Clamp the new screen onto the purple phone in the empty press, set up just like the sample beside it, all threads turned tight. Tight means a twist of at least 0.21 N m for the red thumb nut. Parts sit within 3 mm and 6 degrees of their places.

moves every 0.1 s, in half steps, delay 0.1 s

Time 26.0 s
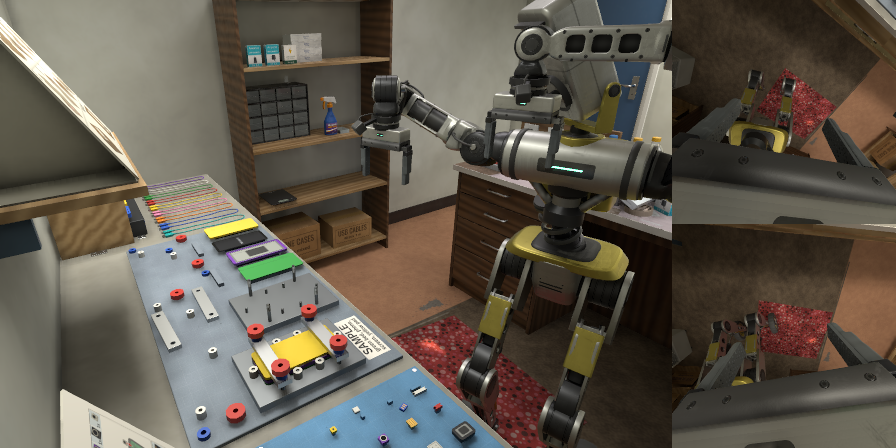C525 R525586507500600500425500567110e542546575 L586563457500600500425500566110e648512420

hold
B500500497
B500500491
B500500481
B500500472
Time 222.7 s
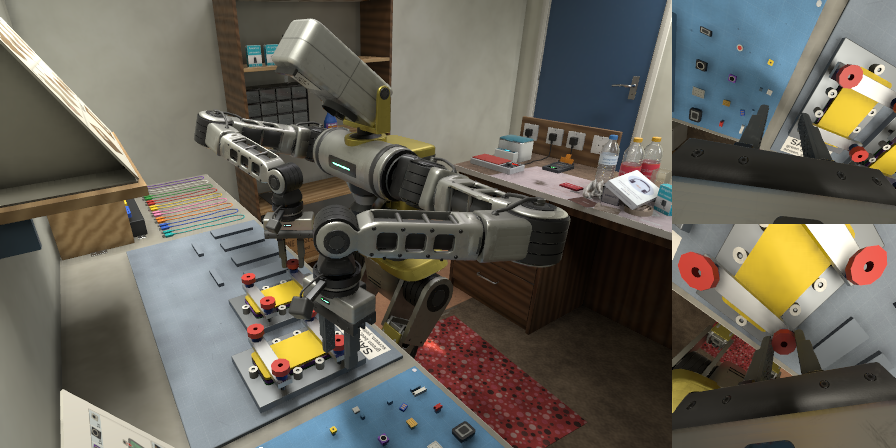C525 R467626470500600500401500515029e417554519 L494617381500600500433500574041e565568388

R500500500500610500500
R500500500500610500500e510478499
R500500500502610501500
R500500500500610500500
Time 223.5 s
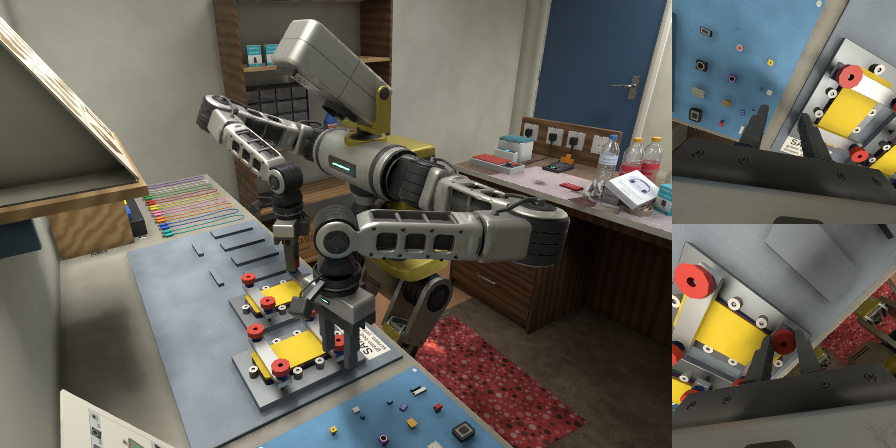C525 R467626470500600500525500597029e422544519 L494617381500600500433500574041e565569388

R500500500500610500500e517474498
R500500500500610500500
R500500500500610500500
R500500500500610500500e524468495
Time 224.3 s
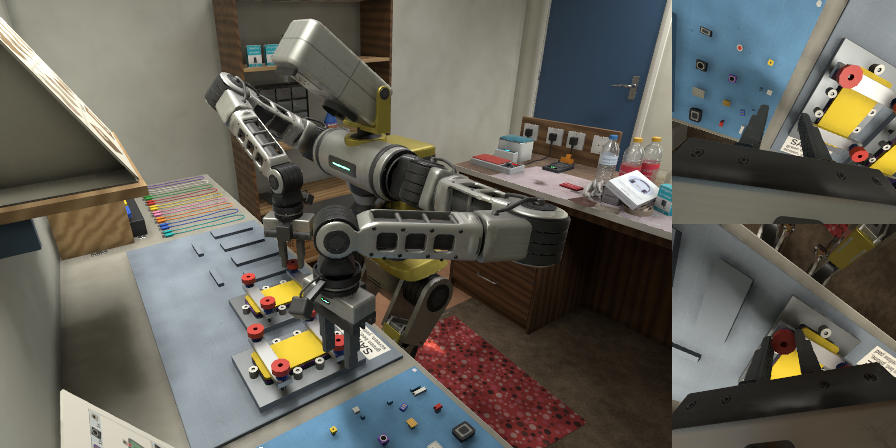C525 R467626470500600500594500466029e430532518 L494617381500600500433500574041e565569388

R498500499500610500500
R498500499500610500500
R498500499500610500500
R498500499500610500500
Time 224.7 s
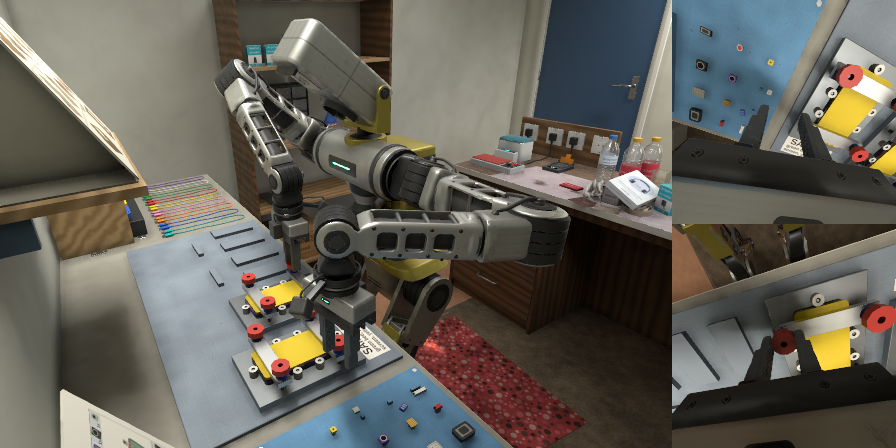C525 R467626470500600500537500407029e438525516 L494617381500600500433500574041e565568388

R498500499500610500500
R498500499500602500500
R498500499500562500500
R498500499500520500500
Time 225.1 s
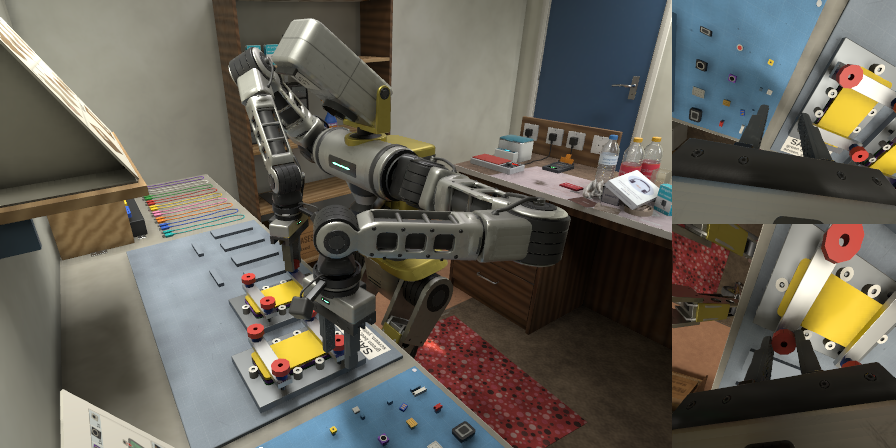C525 R467626470500600500458500409029e448518515 L494617381500600500433500574041e565568388

hold
hold
R500500500500452500510
R500500500500406500500
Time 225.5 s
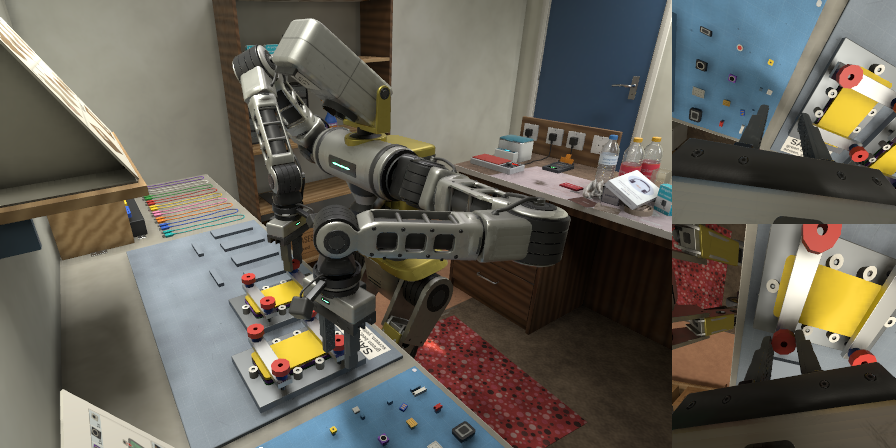C525 R467626470500600500450500414029e449518515 L494617381500600500433500574041e565568388

R500500500500390500500
R500500500500388500500
R500500500500390500500
R500500500500390500500
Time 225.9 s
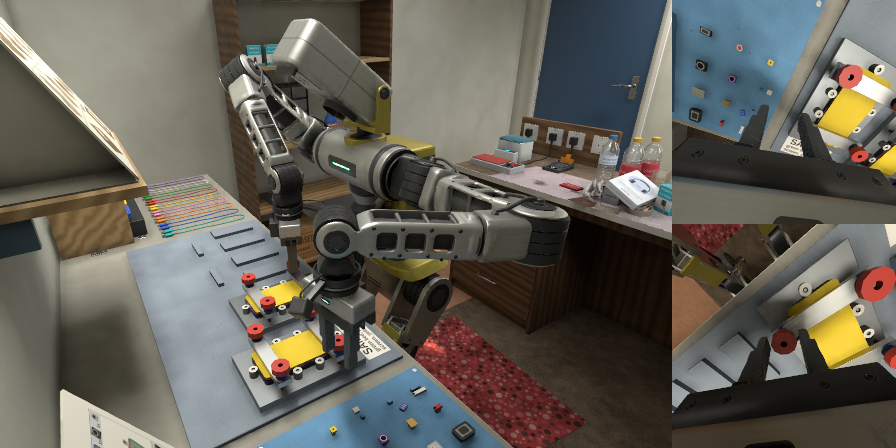C525 R467626470500600500524500403039e439524516 L494617381500600500433500574041e565568388

R500500500500390500500
R500500500500390500500e472528505
R500500500500390500500
R500500500500390500500
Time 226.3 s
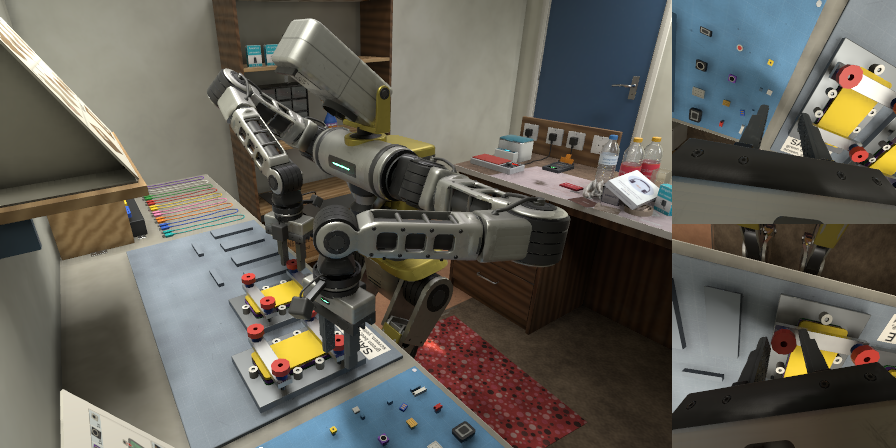C525 R467626470500600500589500454039e431531517 L494617381500600500433500574041e565568388

R500502500498390499500
R500500500498390499500
R500500500500388500500e485522503
R500500500500388500500
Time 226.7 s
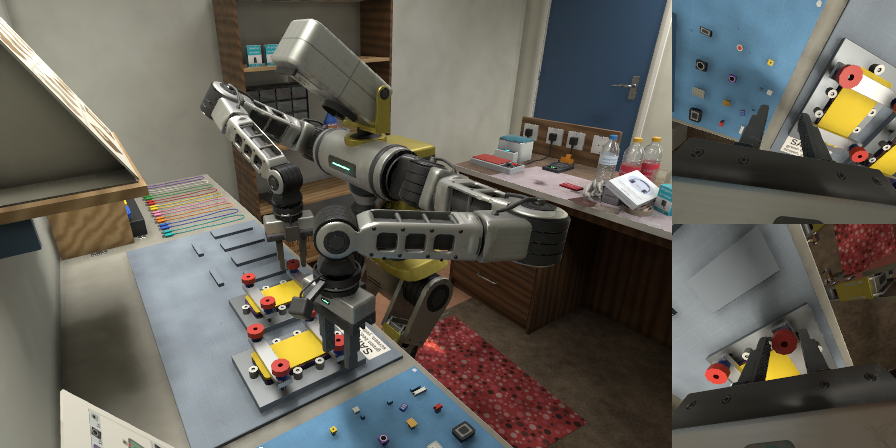C525 R467626470500600500594500535039e425538519 L494617381500600500433500574041e565568388

R500500500500390500500
R500500500500390500500
R500500500500390500500
R500500500500390500500e490520501
